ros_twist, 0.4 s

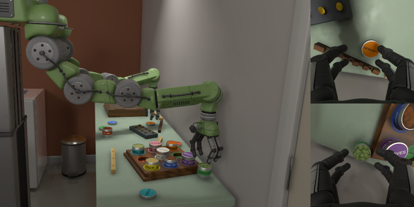R 670 -280 87, 0 0 -100, -42 91 0, 57, tips 19 -37 147, 18 37 147, -18 37 147, -18 -37 147. L 605 424 65, 0 -1 -100, -16 99 -1, 64, tips 19 40 147, 18 -40 146, -18 -40 146, -18 40 147. Base. Camera 228 -1262 515, 22 95 -21, 97 -22 4

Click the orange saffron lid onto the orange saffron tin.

right_twist: {linear: {x: 0.000, y: 0.001, z: 0.000}, angular: {x: 0.00, y: 0.00, z: 0.00}}
right_gripper: {position: 0.058}
right_thumb: {thumb_x: 0.000, thumb_y: 0.000, thumb_z: 0.000}
right_index: {index_x: 0.000, index_y: 0.000, index_z: 0.000}
right_middle: {middle_x: 0.000, middle_y: 0.000, middle_z: 0.000}
right_ring: {ring_x: 0.000, ring_y: 0.000, ring_z: 0.000}
left_twist: {linear: {x: -0.001, y: 0.054, z: -0.015}, angular: {x: 0.00, y: 0.00, z: 0.00}}
left_gripper: {position: 0.064}
left_thumb: {thumb_x: 0.000, thumb_y: 0.000, thumb_z: 0.000}
left_index: {index_x: 0.000, index_y: 0.000, index_z: 0.000}
left_middle: {middle_x: 0.000, middle_y: 0.000, middle_z: 0.000}
left_ring: {ring_x: 0.000, ring_y: 0.000, ring_z: 0.000}
cmd_vel: {linear: {x: 0.000, y: 0.000}, angular: {z: 0.000}}
